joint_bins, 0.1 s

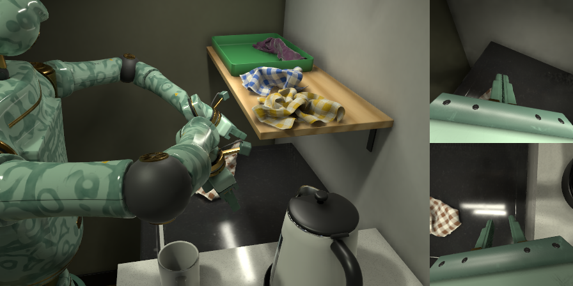R joints 107 28 -108 106 -129 78 49, 528 -88 127, 37 7 -92, 21 -98 0, 32. L joints 91 45 -101 98 47 -71 -73, 655 261 114, 79 13 -60, 17 -99 0, 2. Torso joints 323. Base. Camera 348 -768 679, 18 86 -48, 98 -21 -1

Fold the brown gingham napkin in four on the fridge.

128 125 129 128 129 127 125 75 129 127 128 125 134 130 123 4 128 128 128 128
